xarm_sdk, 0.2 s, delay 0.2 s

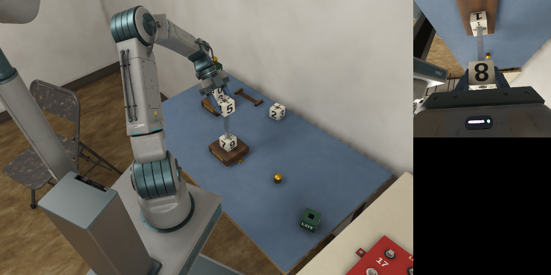R 490 13 243, -25 -56 -79, 91 -41 0, 49. Base. Camera -317 -431 985, 60 40 -69, 47 -88 -10
arm.set_servo_cartesian([490.2, 13.5, 243.4, 180.0, 37.8, 65.6])
arm.set_gripper_position(381)
base.move(0.0, 0.0, 0.0)

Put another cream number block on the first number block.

arm.set_servo_cartesian([490.3, 13.5, 164.3, 180.0, 37.8, 65.6])
arm.set_gripper_position(303)
base.move(-0.1, 0.0, 0.0)
